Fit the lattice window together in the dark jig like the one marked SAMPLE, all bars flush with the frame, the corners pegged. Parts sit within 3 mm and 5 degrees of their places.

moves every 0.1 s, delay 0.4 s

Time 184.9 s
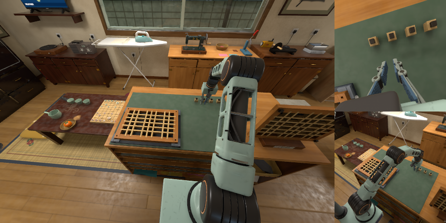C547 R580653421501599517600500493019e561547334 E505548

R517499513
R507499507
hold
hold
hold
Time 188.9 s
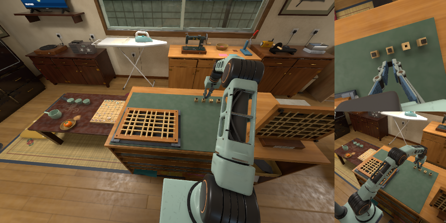C547 R573645423502598522600500493014e555539330 E505548

R451500476
R451500475
R452500476
R452500476
R452500476
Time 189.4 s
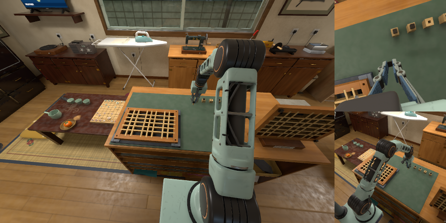C548 R546645409502598521600500493014e541527322 E505548

R451500476
R450500475
R452500476
R452500476
R452500476
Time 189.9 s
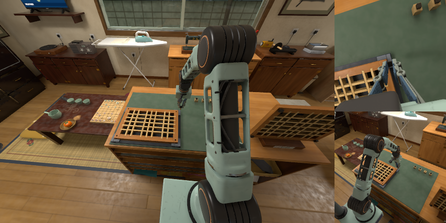C548 R522645397501598521600500493014e527520315 E505548

R452500476
R452501476
R451500476
R450500475
R451500475
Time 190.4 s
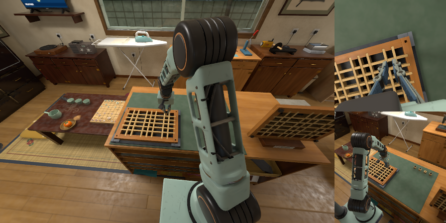C548 R496645384502598521600500493014e513517307 E505548

R451500475
R451500476500500501500
R451500476
R451500475
R452500476
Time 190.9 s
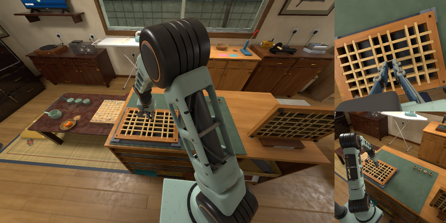C548 R466645370501598521600500493014e500518299 E505548

R451500476
R452500476
R453502476
R455503478
R467507484
